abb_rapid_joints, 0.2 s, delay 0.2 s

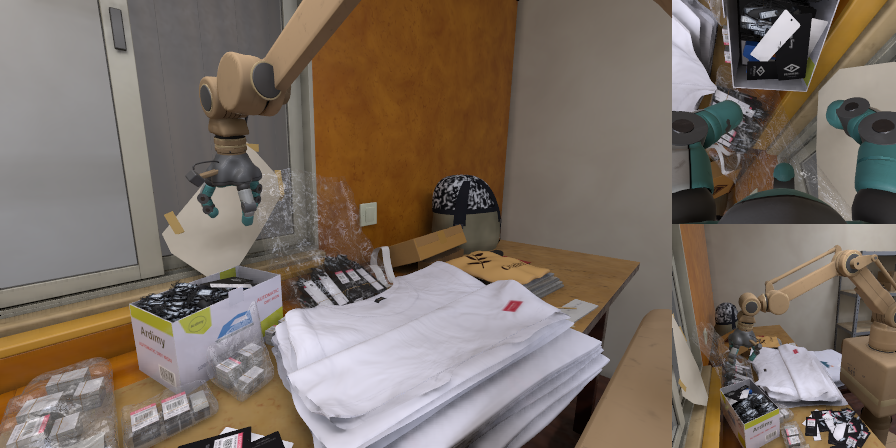R joints -5 50 113 -8 77 7, 765 42 290, 24 -11 -97, 97 -1 24, 79, tips 0 -50 120, 44 25 120, -44 25 120. Torso joints 154. Camera 134 272 371, 77 -61 -18, -62 -78 -3
MoveAbsJ [-5.5,49.9,113.5,-7.7,77.0,7.5], vmax, fine, tool0;
g_MoveTo 79.3;
Set_thumb [0.0,-49.5,119.8];
Set_index [43.5,25.1,119.6];
Set_middle [-43.6,25.2,119.6];
Set_torso [153.9];

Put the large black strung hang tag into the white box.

MoveAbsJ [-5.5,46.3,113.0,-7.7,77.0,7.5], vmax, fine, tool0;
g_MoveTo 79.4;
Set_thumb [0.0,-49.1,119.7];
Set_index [43.2,25.2,119.5];
Set_middle [-43.6,25.4,119.6];
